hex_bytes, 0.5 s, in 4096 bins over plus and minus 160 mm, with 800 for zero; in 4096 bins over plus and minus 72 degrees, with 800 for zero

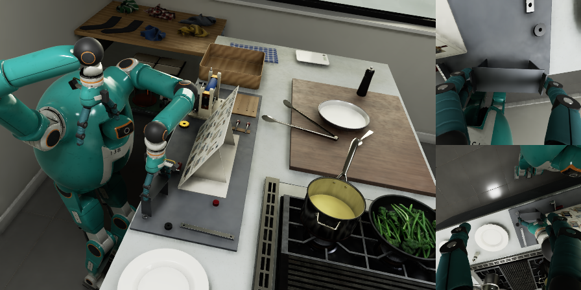R -279 673 886, 0 100 0, 43 0 90, 126, tips 0 -75 146, 12 74 147, -12 74 147. L -120 961 952, 1 100 -1, -40 0 -92, 118, tips 0 68 146, 12 -67 147, -12 -67 147. Base. Camera 1078, 6 62 78, 99 -10 0

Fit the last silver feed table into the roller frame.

8008008008008008000008008008008008008008008008007405415988087F98422D8800800800800800800800800800800800800
